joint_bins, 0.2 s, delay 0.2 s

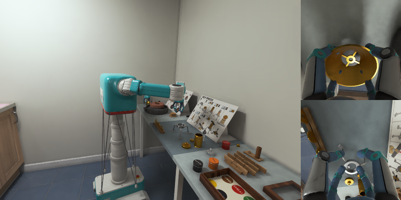R joints 69 62 -62 104 88 -92 120, 458 -271 165, 0 -1 -100, 44 -90 0, 40, tips 0 -27 123, 27 0 123, 0 27 123, -27 0 123. L joints 56 70 -70 79 -92 70 -25, 489 466 36, 2 0 -100, 70 -72 1, 71, tips 0 47 123, 38 0 122, 0 -37 122, -38 0 122. Torso joints 478. Base. Camera -238 -1237 532, 40 89 -23, 91 -41 2

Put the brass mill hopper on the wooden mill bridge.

128 128 128 128 128 128 128 80 128 128 128 128 128 128 128 128 128 128 128 128 141 124 131 142 128 142 157 113 128 128 128 128 128 128 128 128 128 128 128 128 128 128 128 128
